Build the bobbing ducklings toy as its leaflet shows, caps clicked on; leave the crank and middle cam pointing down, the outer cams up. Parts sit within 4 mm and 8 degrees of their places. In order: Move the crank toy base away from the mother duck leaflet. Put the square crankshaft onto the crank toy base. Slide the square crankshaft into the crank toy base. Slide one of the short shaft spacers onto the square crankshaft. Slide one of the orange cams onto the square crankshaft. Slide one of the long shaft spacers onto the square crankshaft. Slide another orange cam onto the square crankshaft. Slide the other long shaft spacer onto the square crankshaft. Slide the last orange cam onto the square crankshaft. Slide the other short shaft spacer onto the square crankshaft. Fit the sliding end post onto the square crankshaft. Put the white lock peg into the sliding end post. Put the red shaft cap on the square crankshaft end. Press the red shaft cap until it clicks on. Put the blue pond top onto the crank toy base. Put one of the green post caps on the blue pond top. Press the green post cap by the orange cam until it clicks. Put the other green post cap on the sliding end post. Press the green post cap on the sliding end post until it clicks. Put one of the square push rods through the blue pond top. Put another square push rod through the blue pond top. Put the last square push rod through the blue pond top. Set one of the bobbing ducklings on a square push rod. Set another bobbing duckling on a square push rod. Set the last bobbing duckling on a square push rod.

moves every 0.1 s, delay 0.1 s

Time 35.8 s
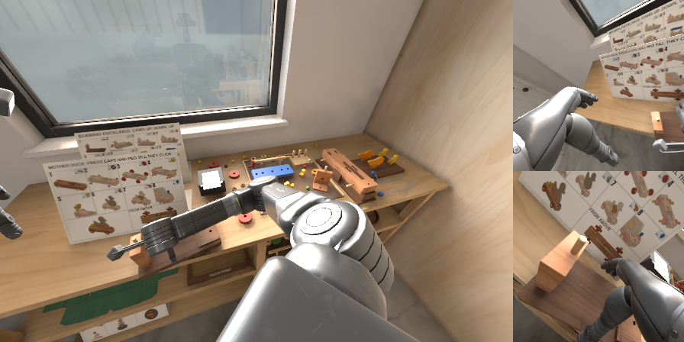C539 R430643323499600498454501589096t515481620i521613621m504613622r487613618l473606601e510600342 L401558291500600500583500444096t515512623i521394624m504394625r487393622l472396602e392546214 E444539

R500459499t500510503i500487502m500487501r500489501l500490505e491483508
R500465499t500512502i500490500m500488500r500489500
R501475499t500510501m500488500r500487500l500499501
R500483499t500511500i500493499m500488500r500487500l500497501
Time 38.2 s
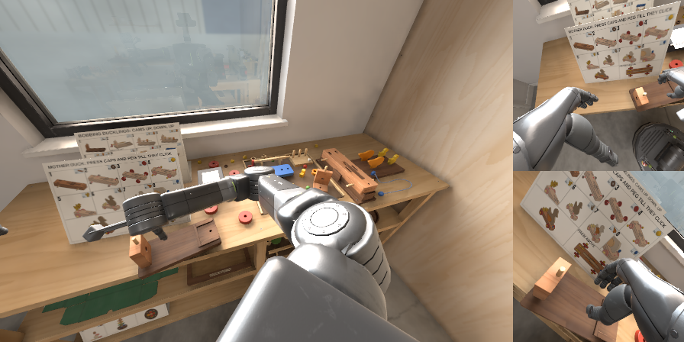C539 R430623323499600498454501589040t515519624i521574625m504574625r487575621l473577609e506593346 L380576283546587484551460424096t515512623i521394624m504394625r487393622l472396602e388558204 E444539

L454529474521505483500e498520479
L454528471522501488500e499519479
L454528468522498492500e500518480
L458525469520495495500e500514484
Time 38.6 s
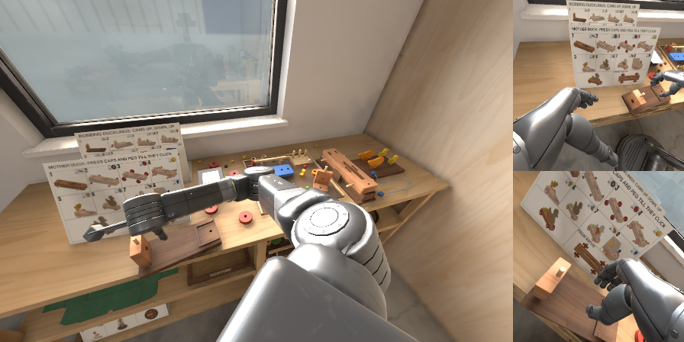C539 R431624323499600498454501589040t515519624i521574625m504574625r487575621l473577609e506593346 L359589272567574505535474410096t515512623i521394624m504394625r487393622l472396602e387568193 E444539

L462524470518493498500e501513484
L469520472515493500500e501510486
L477515477511494501500e501507490
L485510484507495501500e500505494
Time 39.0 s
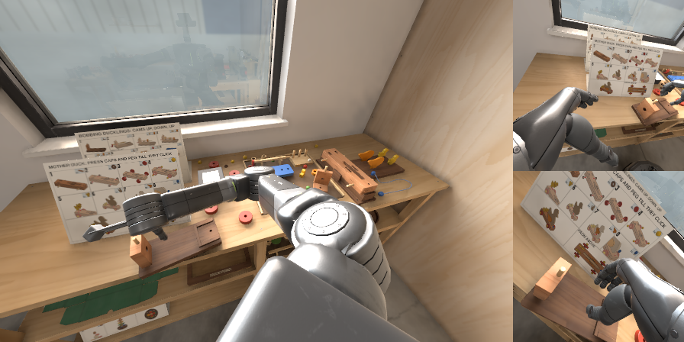C539 R431623323499600498454501589040t515519624i521574625m504574625r487575621l473577609e507593346 L346598263568568526541493409096t515512623i521394624m504394625r487393622l472396602e388571189 E444539

L492505492504497501500
L498501497
R501499500
hold
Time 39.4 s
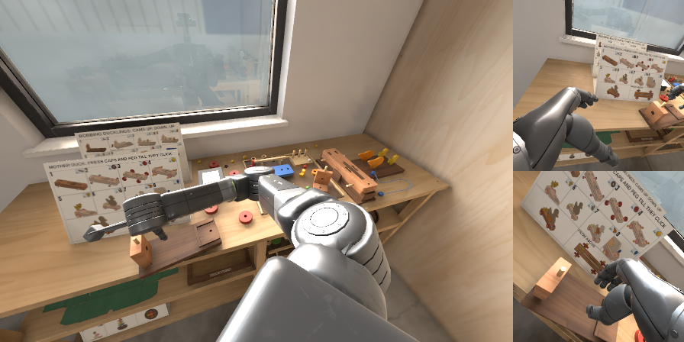C539 R431624323499600498454501589040t515519624i521574625m504574625r487575621l473577609e506593346 L341601258566567534545500411096t515512623i521394624m504394625r487393622l472396602e388573187 E444539

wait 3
L502498500
L503497500
hold
hold
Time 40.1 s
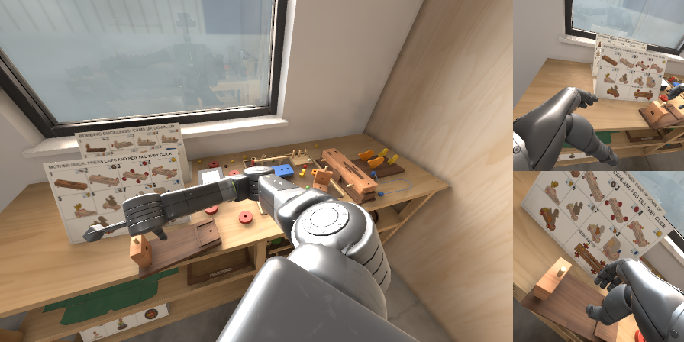C539 R430624323499600498454501589040t515519624i521574625m504574625r487575621l473577609e506593346 L341600258566567534545500411096t515512623i521394624m504394625r487393622l472396602e388573186 E444539

hold
R504498505t500505500i500497500m500497500r500497500l500497500
R509496511500501500500t500506500i500496500m500496500r500496500l500496500
R517494521500502500500i500496500m500496500r500496500l500495500
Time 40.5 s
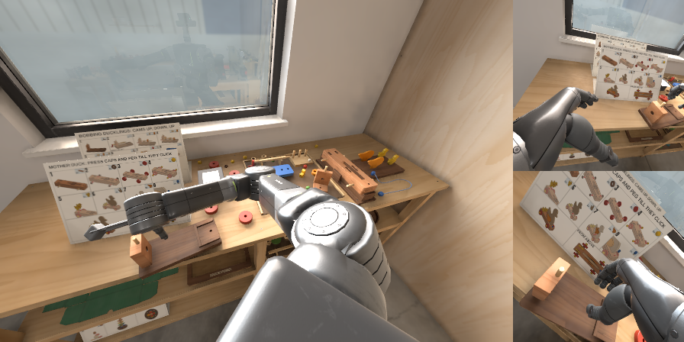C539 R431623325499600499454501589036t515521625i521572625m504572625r487573621l473575609e507593346 L341600258566567534545500411096t515512623i521394624m504394625r487393622l472396602e388573186 E444539

R523493530500503500500t500503499i500499500m499500500r500497500
R529494539500504500500t501512497i500494499m500497499l500498500e540485515
R533495544500504500500t500502500i500499500m499500500
R535495546500503500500t500508498i500496499m500497499
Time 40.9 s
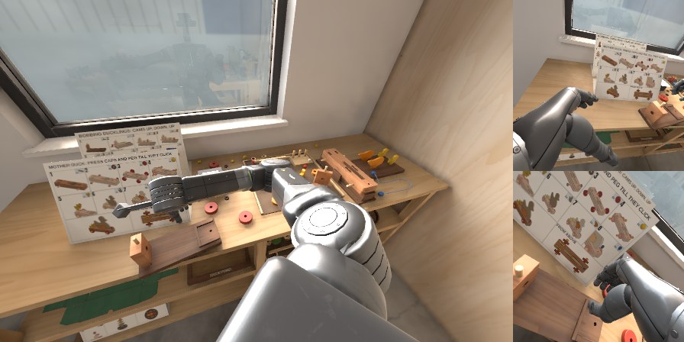C539 R441621338499600499458501591024t516530623i521568625m504569624r487570621l473571609e519589351 L341600258566567534545500411096t515512623i521394624m504394625r487393622l472396602e388573186 E444539

R535497546500503500500t499494502i500501501m500500501
R535498546501503500500
R535499547m500500501
R535499546500502500500
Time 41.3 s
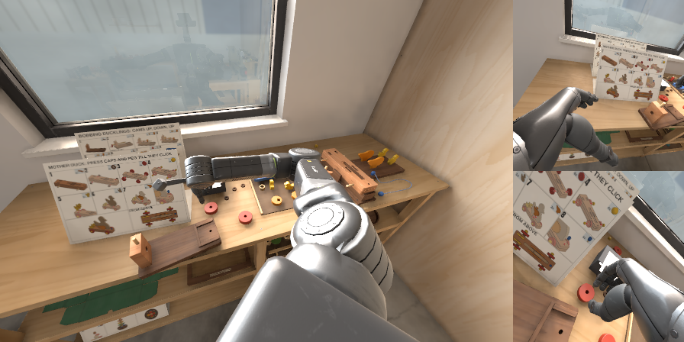C539 R456620359499600499462500592027t515526625i521568626m504569625r487569621l473571609e544579354 L341600258566567534545500411096t515512623i521394624m504394625r487393622l472396602e388573186 E444539

R536500547500503500500t500499500 L501499499
R535500546
R534500546501502500500
R535501547501502500500
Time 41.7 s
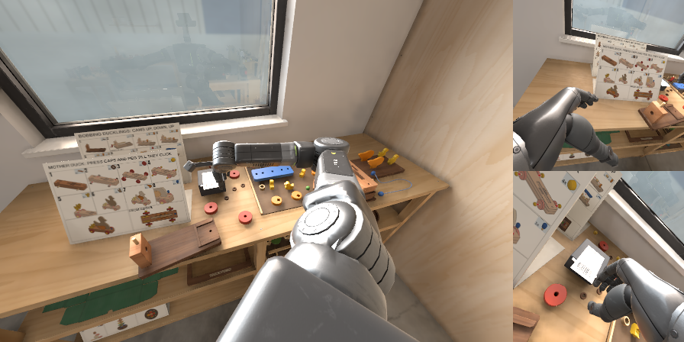C539 R470621378499600499464501593028t515525625i521568626m504568625r487569621l473571609e559569352 L341600258566567534545500411096t515512623i521394624m504394625r487393622l472396602e387573186 E444539

R534502546500503500500
R534502546
R534503546501502500500
R535504546501502500500
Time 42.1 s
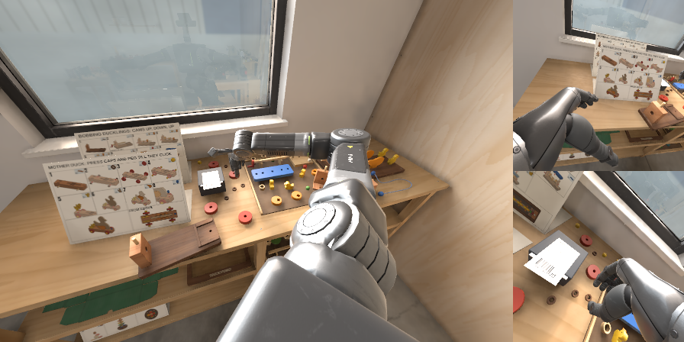C539 R482622395499600499467501594028t515525625i521568626m504568625r487569621l473571609e566563350 L341600258566567533545500411096t515512623i521394624m504394625r487393622l472396602e387573186 E444539

R535505545501503500500
R534505544501503500500
R534506544501503500500
R534507545
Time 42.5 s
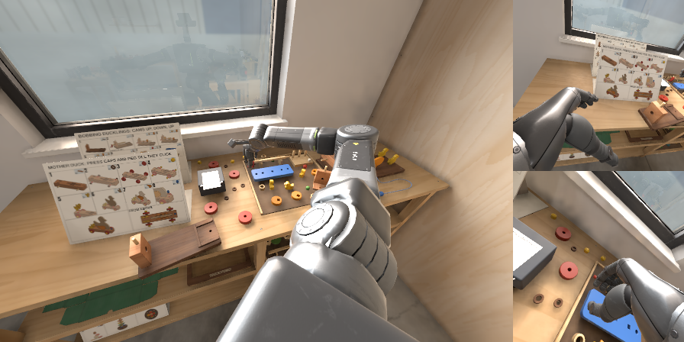C539 R496625414499600499470500596028t515525625i521568626m504568625r487569621l473571609e569560348 L341600258566567533545500411096t515512623i521394624m504394625r487393622l472396602e387573186 E444539

R533508544501502500500
R532511543
R531514541e485514506
R526515535500501500500
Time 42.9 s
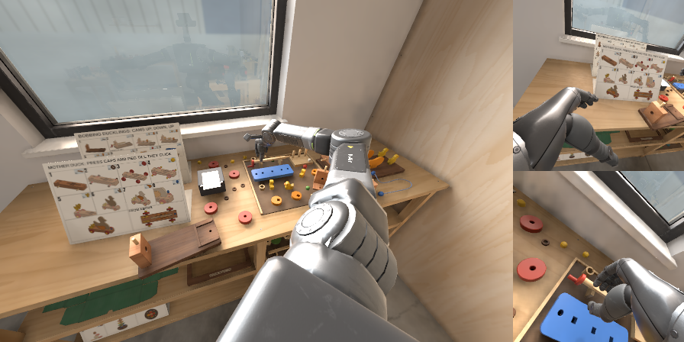C539 R511631435499600499472500596028t515525625i521568626m504568625r487569621l473571609e564565350 L341600258566567533545500411096t515512623i521394624m504394625r487393622l472396602e387573186 E444539

R520513528
R513510517
R508506509
R503502503
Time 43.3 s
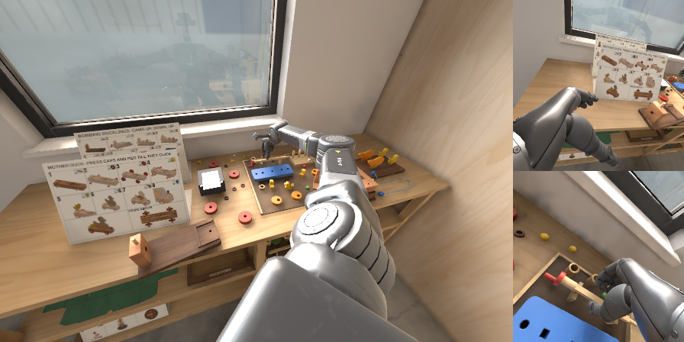C540 R518635444499600499473501596028t515525625i521568626m504568625r487569621l473571609e558570352 L341600258566567533545500411096t515512623i521394624m504394625r487393622l472396602e387573186 E444539

hold
hold
hold
R500505498501500500500
R500510498501500499500
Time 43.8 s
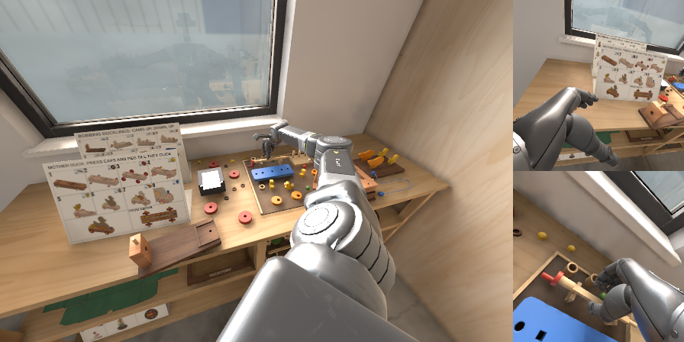C539 R518636444499600500473500596028t515525625i521568626m504568625r487569621l473571609e558570352 L341600258566567533545500411096t515512623i521394624m504394625r487393622l472396602e387573186 E444539

R500513497
R500511498t500504500i500496500m500497500r500498500l500497500
R500508498t500506500i500494500m500495500r500496500l500495500
R500503499t500506500i500494500m500495500l500495500
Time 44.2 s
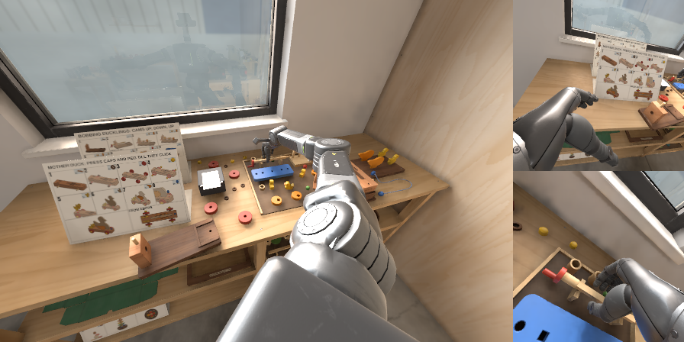C539 R518641444500600500473500596027t515526625i521567626m504568625r487569621l473571609e557572352 L341600258566567533545500411096t515512623i521394624m504394625r487393622l472396602e387573186 E444539

Rt500505500i500494500m500495500r500496500l500495500
Rt500505500i500494500m500495500r500496500l500495500
Rt500505500i500494500m500495500r500496500l500495500
Rt500505500i500493500m500495500r500496500l500495500
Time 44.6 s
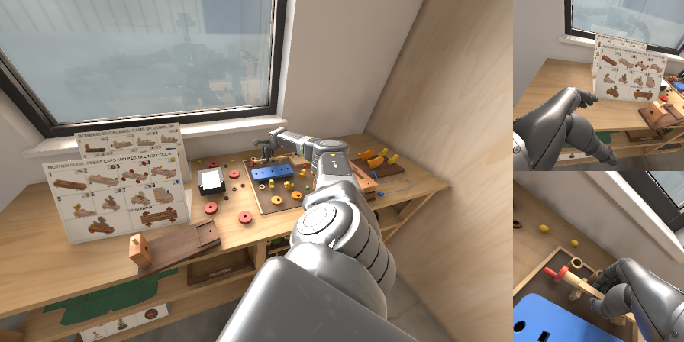C539 R518642444500600500473500596013t515532625i521560626m504561625r487564621l472564609e556573352 L341600258566567533545500411096t515512623i521394624m504394625r487393622l472396602e387573186 E444539

Rt500501500i500498500m500495500r500496500l500495500
Rt500503499i500497499m500499500r500495500l500494500
Rt501510497i500493498m500499499r500491500l500493500
Rt502517494i500490496m500498498r500492500
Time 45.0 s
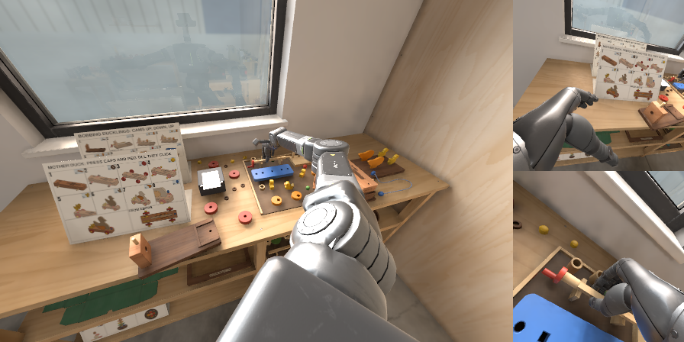C539 R518642444500600500473500596009t515533625i521557626m504557626r487559621l472558609e556573352 L341600258566567533545500411096t515512623i521394624m504394625r487393622l472396602e387573186 E444539

Rt502521493i499488496m501496498r500498499
R500498498r501497499
R500495498i499488495
R498489494t501519493i499487495r501498499
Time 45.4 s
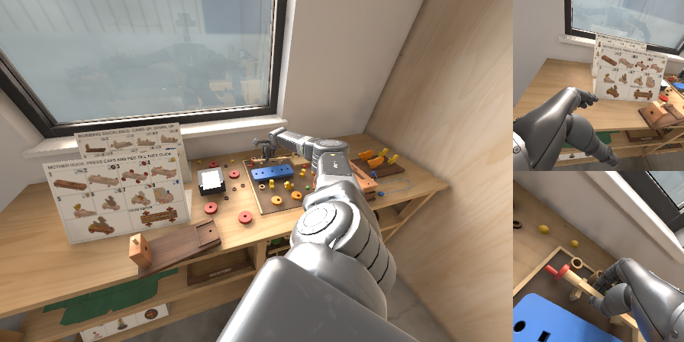C539 R518642444500600500473500596007t516535625i521557627m504557625r487556622l472553609e557573352 L341600258566567533545500411096t515512623i521394624m504394625r487393622l472396602e387573186 E444539

R495481488r500497499
R490474478500499500500
R485469468500498500500
R480469460500497500500
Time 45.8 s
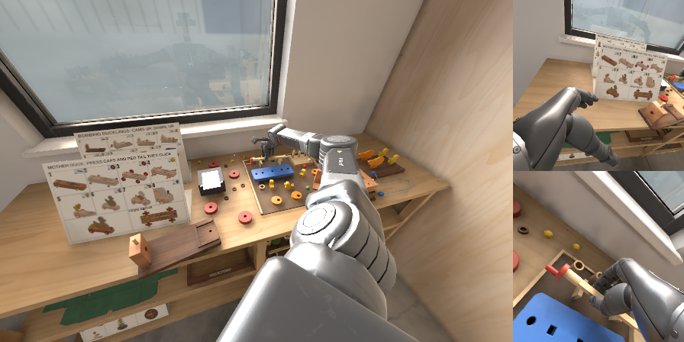C540 R515634438500600500472500596007t516535625i521557626m505557625r487555622l472553609e565565350 L341600258566567533545500411096t515512623i521394624m504394625r487393622l472396602e387573186 E444539

R477470455500497500500
R475472453499497500500
R474475452499497500500
R471477451499497500500t500518493r501496498
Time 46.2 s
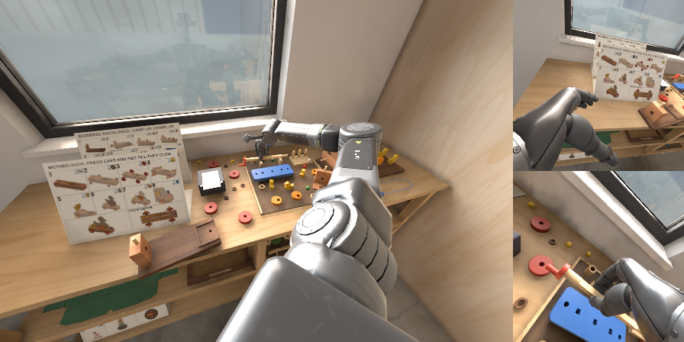C539 R505623420501600501469500595007t516535625i521557626m505557625r487555622l472552609e572555347 L341600258566567533545500411096t515512623i521394624m504394625r487393622l472396602e387573186 E444539

R470479451498497500500
R469481452497497500500
R468482452497497499500
R467484452496496499500t499518494r500498499
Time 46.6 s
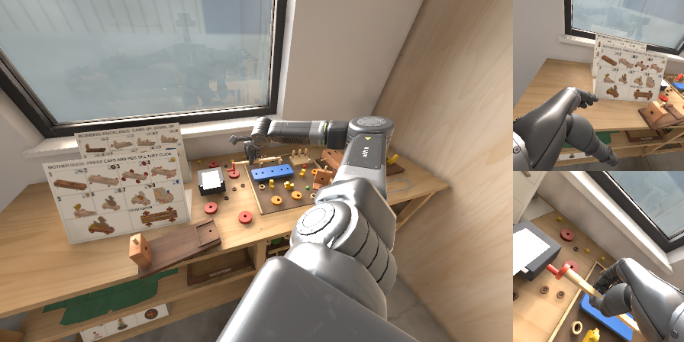C539 R495616403501600499465501594007t516535625i521557626m505557625r488554621l472552609e573553346 L341600258566567533545500411096t515512623i521394624m504394625r487393622l472396602e387573186 E444539

R466485454495495499500
R465486454495495499500
R464488454495496498500
R464489455495496498500e468523513
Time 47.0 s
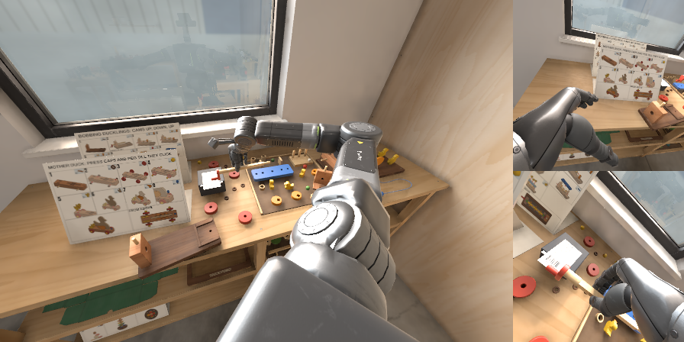C539 R479610382503600493459508591007t515535625i521557626m505557625r487555622l472552609e565562350 L341600258566567533545500411096t515512623i521394624m504394625r487393622l472396602e387573186 E444539

R463490456494495498500
R462490455494495498500
R462492456494496498500
R461493456495496498500
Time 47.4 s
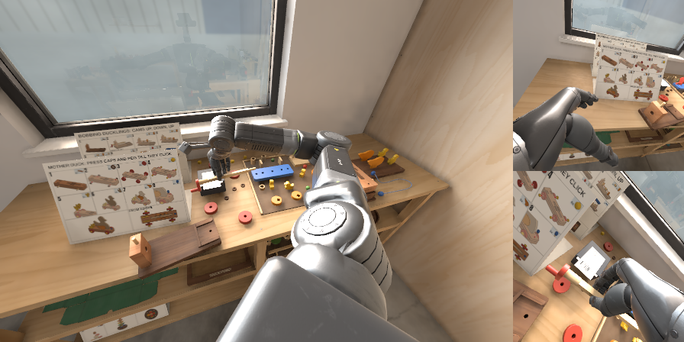C539 R466607366506599487455515588007t515535625i521557626m505557625r487555622l472552609e553569354 L341600258566567533545500411096t515512623i521394624m504394625r487393622l472396602e387573186 E444539

R461494458495496498500
R460494457495496499500
R460495458496497499500e446504499
R458496458496497499500e445495497
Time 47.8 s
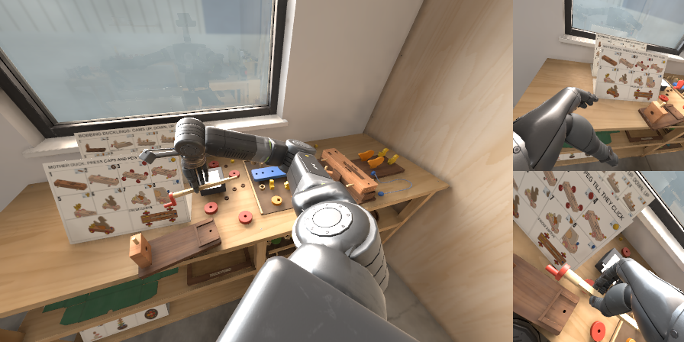C539 R450604349510598480451522584007t515535625i521557626m505557625r487555622l472552609e531577356 L341600258566567534545500411096t515512623i521394624m504394625r487393622l472396602e388573186 E444539

R458497459497498499500e448486496
R458497460497498500500e451482494
R457498461498498500500e449486489
R457499462e450488485
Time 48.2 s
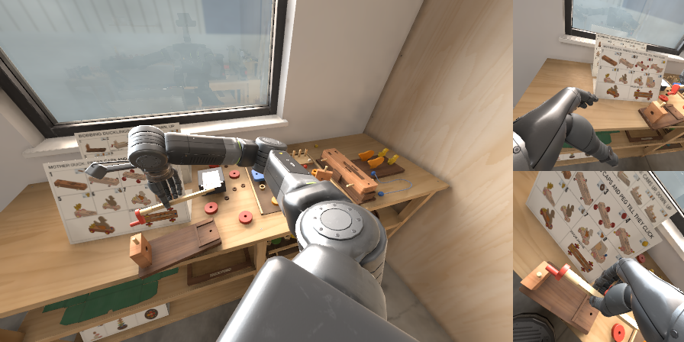C539 R433603332512596476448527581007t515535625i521557626m505557625r487555622l472552609e510572354 L341600258566567534545500411096t515512623i521394624m504394625r487393622l472396602e388573186 E444539

R457500462e449488480
R456501462501500501500e451491476
R456503464502501501500m499498499r501496498e453497472
R456504464503501502500e453498467
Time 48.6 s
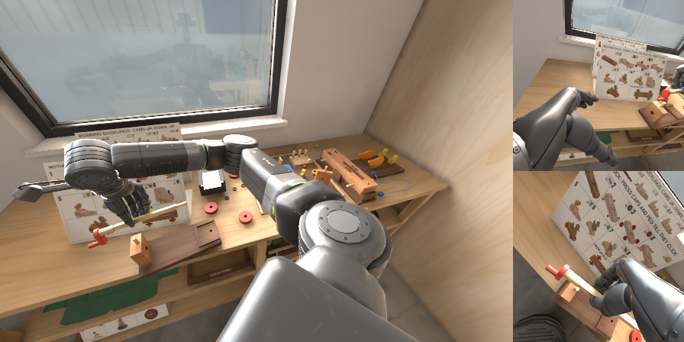C539 R415604317513596476448527581007t515535625i521557626m505557625r487555622l472552609e489568347 L341600258566567534545500411096t515512623i521394624m504394625r487393622l472396602e388573186 E444539

R455506465504502502500e455498463
R455508466505502503500e458499460
R455512468506503503500t499518493r500498499e460499456
R456516472508504504500e465501454
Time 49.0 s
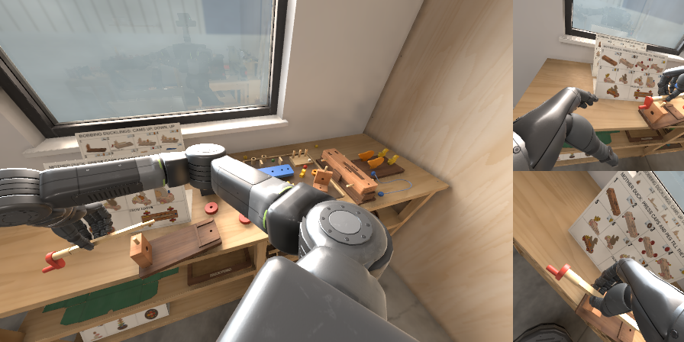C539 R396607302511597480449522583007t515535625i521557626m503557625r488555621l472552609e471567332 L341600258566567534545500411096t515512623i521394624m504394625r487393622l472396602e388573186 E444539

R458522475509504504500e468497452
R463530481509504504500e474499454
R470535489508504504500e481506458
R480539497506503504500e489515468
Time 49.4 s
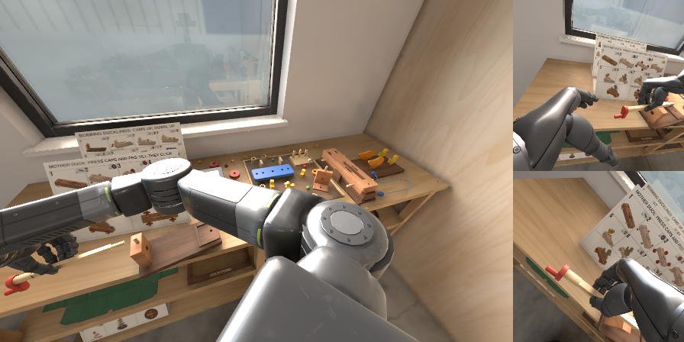C539 R378616292506599491453511587007t515535624i521557626m503557625r487555621l472552609e458566313 L342600259566567534545500411096t515512623i521394624m504394625r487393622l472396602e388573186 E444539

R490540503504502503500e496522478
R497536507503501503500
R501531509502500502500
R503523507
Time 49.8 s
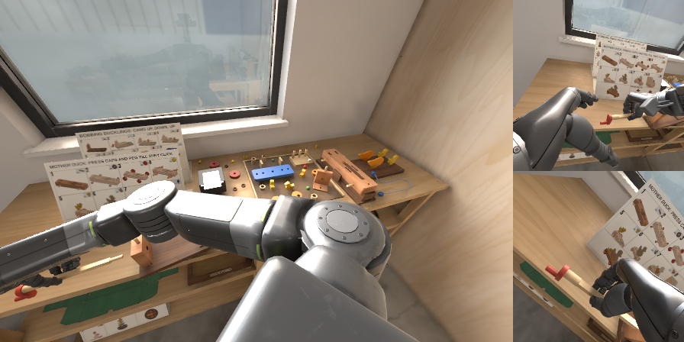C539 R372633293502600498455502589007t515535624i521557626m503557625r487555621l472552609e455575303 L342600259566567534545500411096t515512623i521394624m504394625r487393622l472396602e388573186 E444539

R503515505
R503507503
Rt498517494r501496498
R502499501
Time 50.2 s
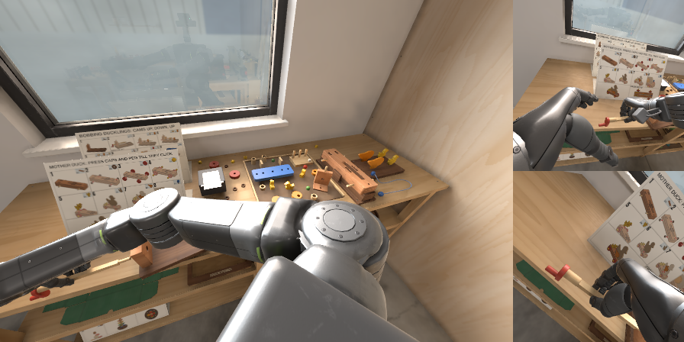C539 R372639295502600499455502589007t515535624i521557626m503557625r487555621l472552609e456577303 L342600259566567534545500411096t515512623i521394624m504394625r487393622l472396602e388573186 E444539

hold
hold
Rr500498499
hold
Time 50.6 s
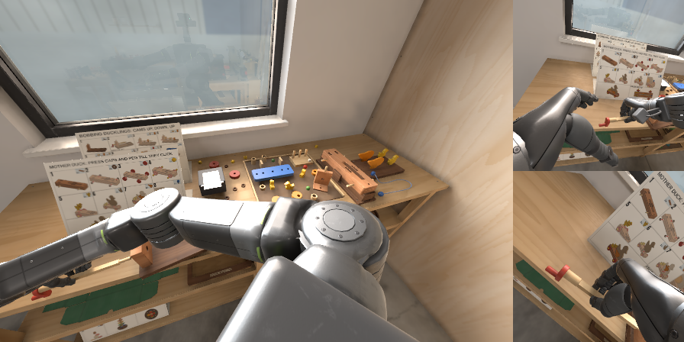C539 R372639295501600499455502589007t515535624i521557626m503557625r488555621l472552609e456578303 L342600259566567534545500411096t515512623i521394624m504394625r487393622l472396602e388573186 E444539

R502499501
R502499502
hold
hold
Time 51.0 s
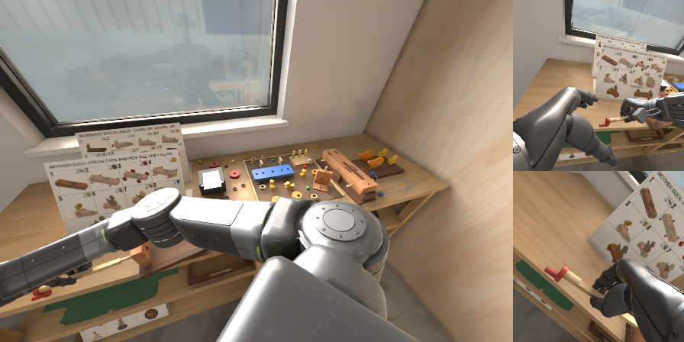C539 R372640295501600499455502589007t514535624i521557626m503557625r487556621l472552609e456578304 L342600259566567534545500411096t515512623i521394624m504394625r487393622l472396602e388573186 E444539

hold
R504498500501499501500
R505498500502498501500
R508498502503496502500
R510497502503496502500
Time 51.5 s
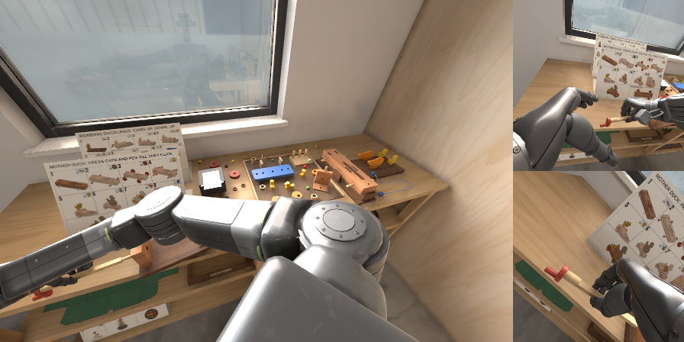C539 R373639295500600501452499588007t514535624i521557626m503557625r487556621l472552609e457578306 L342600259566567534545500411096t515512623i521394624m504394625r487393622l472396602e388573186 E444539

R512498504502497502500
R513498505
R515499507
R516499508
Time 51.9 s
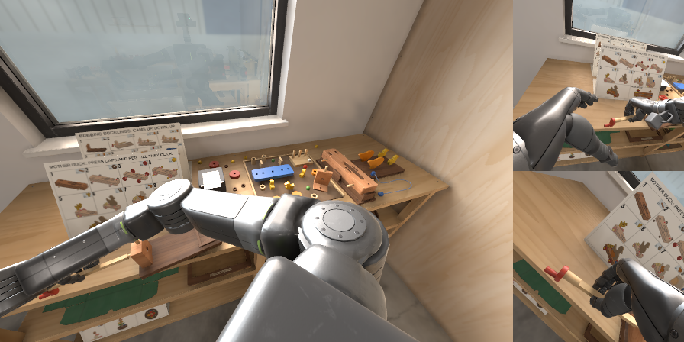C539 R378639297498600503450496587007t514535624i521557626m503557625r487556621l472552609e461579313 L342600259566567534545500411096t515512623i521394624m504394625r487393622l472396602e388573186 E444539

R517499508
R517499508
R519499509e511498518
R523499512
